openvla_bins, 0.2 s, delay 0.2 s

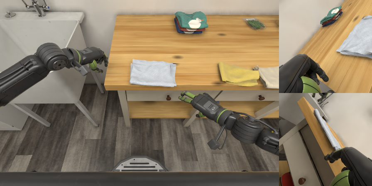R 229 59 592, -10 9 99, -64 -77 1, 96, tips 15 -10 123, 24 102 125, 6 105 125, -10 41 66, -22 39 59. L -165 -117 596, 15 36 92, -54 81 -23, 10, tips 15 -29 124, 15 -65 125, 7 -44 75, -10 -41 66, -21 -39 59. Base. Head 0 56. Camera 1327, 0 -56 -83

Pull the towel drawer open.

122 133 137 137 134 114 161 128 133 128 128 123 128 128 121 128 128 128 128 128 128 128 128 128 128 128 128 128 28 128 128 128 128 128 128 128 128 128 128 128 128 128 128 128 128 128 128 128 128
